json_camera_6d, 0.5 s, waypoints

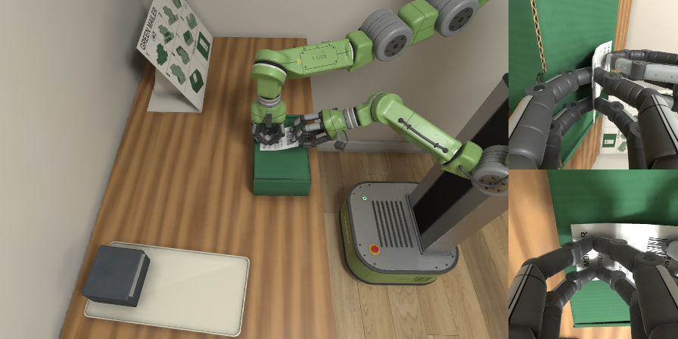R 39 -97 986, 1 55 84, 100 1 -1, 0, tips 19 -7 146, 18 6 146, -18 9 146, -18 -4 145. L 121 -99 983, -88 25 39, -47 -49 -74, 0, tips 19 5 146, 18 -5 146, -18 -3 146, -18 7 145. Base. Camera 867, 0 -55 -83
{"right": {"position": [0.039, -0.097, 0.986], "rotation": [0.014, -0.837, 0.547, 1.000, 0.009, -0.012], "gripper": 0.000, "thumb": [0.019, -0.007, 0.146], "index": [0.018, 0.006, 0.146], "middle": [-0.018, 0.009, 0.146], "ring": [-0.018, -0.004, 0.145]}, "left": {"position": [0.121, -0.099, 0.983], "rotation": [-0.005, 0.836, -0.548, -0.467, -0.487, -0.738], "gripper": 0.000, "thumb": [0.019, 0.005, 0.146], "index": [0.018, -0.005, 0.146], "middle": [-0.018, -0.003, 0.146], "ring": [-0.018, 0.007, 0.145]}, "base": [0.000, 0.000, 0.000]}

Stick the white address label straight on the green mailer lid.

{"right": {"position": [0.041, -0.091, 0.996], "rotation": [0.014, -0.836, 0.548, 1.000, 0.009, -0.010], "gripper": 0.000, "thumb": [0.019, 0.015, 0.133], "index": [0.018, -0.024, 0.126], "middle": [-0.018, -0.021, 0.127], "ring": [-0.018, 0.026, 0.126]}, "left": {"position": [0.121, -0.100, 0.982], "rotation": [-0.004, 0.836, -0.548, -0.468, -0.486, -0.738], "gripper": 0.000, "thumb": [0.019, -0.019, 0.131], "index": [0.018, 0.026, 0.126], "middle": [-0.018, 0.029, 0.123], "ring": [-0.018, -0.021, 0.127]}, "base": [0.000, 0.000, 0.000]}
